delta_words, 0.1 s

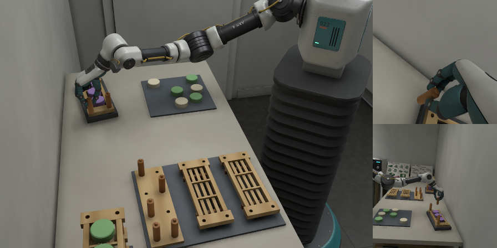R -339 787 1150, -6 100 -3, -95 -7 -30, 11, tips 15 32 124, 25 60 126, 7 57 125, -10 42 56, -22 42 51. Base. Camera 912, 1 61 79, 100 -1 0

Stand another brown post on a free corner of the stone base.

R left 12 down 2 away 47 cw 4 close 11t502517495i498491497m500492496r500500500l501500500 B500500500
